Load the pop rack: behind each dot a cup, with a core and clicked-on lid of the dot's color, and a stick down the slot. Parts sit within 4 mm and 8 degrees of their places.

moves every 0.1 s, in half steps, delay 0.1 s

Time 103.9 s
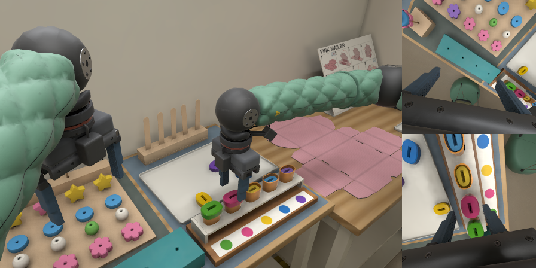C532 R518619383500600500559500419053e631576439 L455581339500600500553500585110e471543214

R487490512500464500500
R487494512500462500500
R487498512500462500500
R485498513500460500500
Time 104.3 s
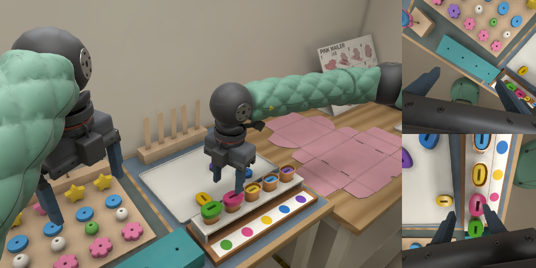C532 R515618386500600500578500438053e630574439 L455581339500600500553500585110e471543214

R487500512500460500500
R485500513500460500500
R485502513501460502500
R485502513501460502500
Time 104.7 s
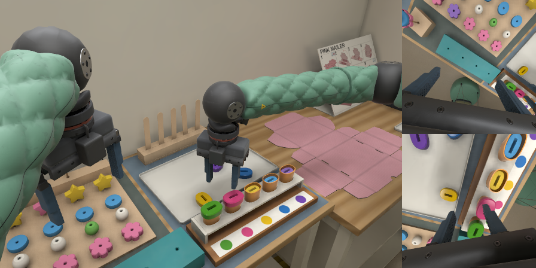C532 R511619389501600500593499463053e628574438 L455581339500600500553500585110e471543214

R487504512500460500500
R487504512500462500500
R487508512500462500500
R485510513500462500500
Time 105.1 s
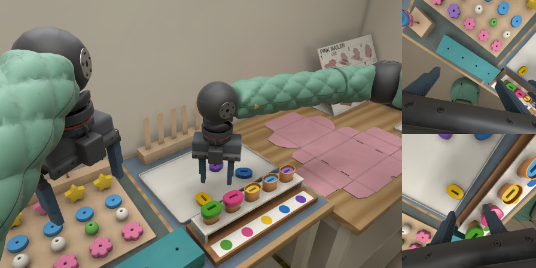C532 R508620392500600500600500491053e626573438 L455581339500600500553500585110e471543214

R484510512500460500500
R484512512501460502500
R487514512501460502500
R487518512500462500500
